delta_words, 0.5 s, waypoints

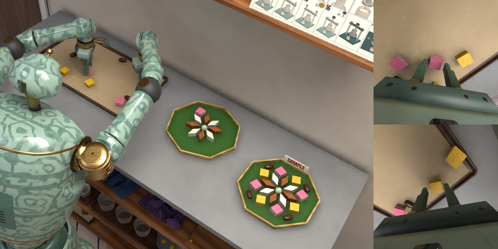R -70 1331 1438, 0 100 0, 92 0 40, 40. L -327 1331 1501, -1 100 0, -12 0 -99, 40. Base. Camera 1377, 6 74 67, 100 -8 0

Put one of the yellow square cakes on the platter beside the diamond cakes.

R left 1 down 20 L left 1 down 21 away 1 tipaway 1 B500500500
